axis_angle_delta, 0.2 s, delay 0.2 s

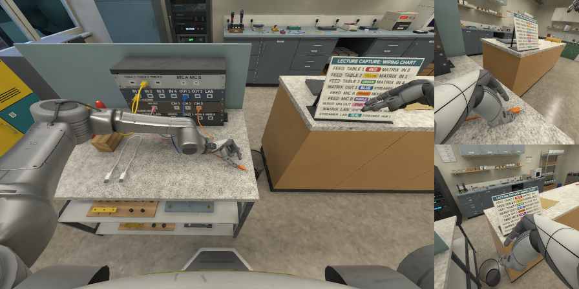R 518 -467 1162, 45 45 -77, 71 -71 0, 11, tips 15 31 134, 17 70 135, 7 47 80, -11 43 71. L 496 -87 901, -34 -58 -74, -87 50 0, 14, tips 15 -29 134, 17 -72 135, 7 -47 80, -11 -43 72. Base. Head 0 48. Camera 133 -3 1410, 67 0 -74, 0 -100 0

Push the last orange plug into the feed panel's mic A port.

right position: 0.0 0.1 0.0; gripper: 1.2; thumb: 0.0 0.0 0.0; index: 0.0 0.0 0.0; middle: 0.0 0.0 0.0; ring: 0.0 0.0 0.0
left position: -0.9 -1.5 -2.3; rotation: 0.54 -0.81 -0.24 0.2; gripper: 1.4; thumb: 0.0 0.0 0.0; index: 0.0 0.0 0.0; middle: 0.0 0.0 0.1; ring: 0.0 0.0 0.0
base: 0.0 0.0 0.0
head: 0.0 -0.2
